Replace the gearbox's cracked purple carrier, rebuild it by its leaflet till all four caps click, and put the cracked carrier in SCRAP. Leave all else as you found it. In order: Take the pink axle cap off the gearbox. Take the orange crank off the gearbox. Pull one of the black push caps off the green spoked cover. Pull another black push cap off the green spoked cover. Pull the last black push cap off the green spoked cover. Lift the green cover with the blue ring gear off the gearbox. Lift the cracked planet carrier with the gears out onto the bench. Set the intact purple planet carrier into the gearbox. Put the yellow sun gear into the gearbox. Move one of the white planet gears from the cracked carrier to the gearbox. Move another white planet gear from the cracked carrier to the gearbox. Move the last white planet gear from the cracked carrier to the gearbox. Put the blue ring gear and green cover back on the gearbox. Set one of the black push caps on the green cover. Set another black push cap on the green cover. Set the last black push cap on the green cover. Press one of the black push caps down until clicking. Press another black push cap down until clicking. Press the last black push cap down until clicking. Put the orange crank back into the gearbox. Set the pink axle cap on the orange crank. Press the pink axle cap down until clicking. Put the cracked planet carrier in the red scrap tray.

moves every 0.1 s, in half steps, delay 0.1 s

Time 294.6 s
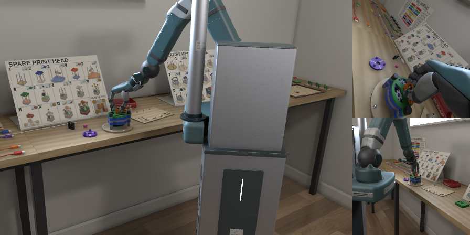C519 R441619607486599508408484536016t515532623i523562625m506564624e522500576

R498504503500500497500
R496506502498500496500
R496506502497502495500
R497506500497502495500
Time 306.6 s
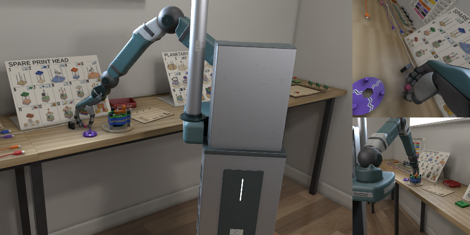C519 R406638605500600500405500530021t515529624i524565625m506565625e495524581

Rt500504500i500495500m500496500
Rm500496500
Rt500503500i500495500m500496500
Rt500504500i500495500m500496500
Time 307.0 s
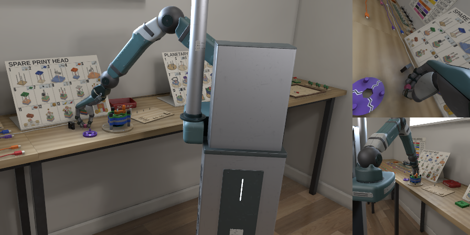C519 R406638605500600500405500530012t516533624i524560625m506560625e495524581

Rt500499500i500497500m500501500
Rt500507498i499498499m500498499
Rt501514495i499495497m500494497
R502498501
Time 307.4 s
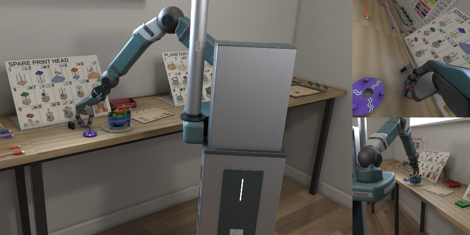C519 R406638605500600500405500530010t515534624i524558626m506559625e495524581

R502488501i499494498
R503472500m499493497
R514448501
R529428502500502500500
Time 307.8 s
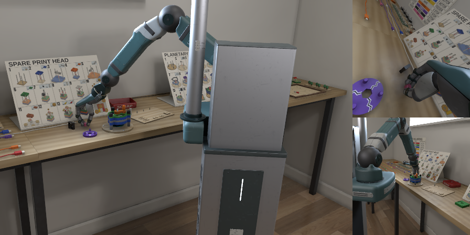C519 R407634605500600500405500530008t515536624i524558625m506559625e498520580

R543414504500504500500
R553412504500504500500t501513496i499494498
R566420504500506500500t502515495i498493497m500492496
R579436507498506499500t502516494i498492497m500491496
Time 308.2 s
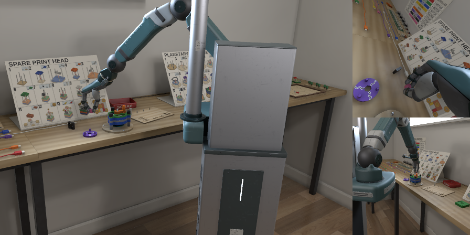C519 R416616606499600500405499533007t515536624i524557625m506558625e512506577

R591458508500508497500t502517494i498491497
R593480508501508498500
R579506507500506500500
R556526506498506499500
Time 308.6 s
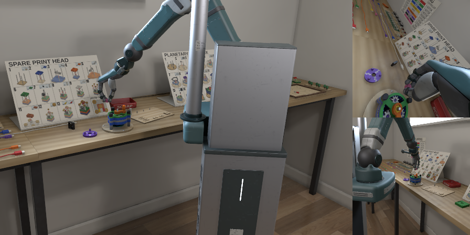C519 R435609607499600500407499538007t516536624i524557625m506558625e525498575

R532534505
R512530504
R503518502
hold
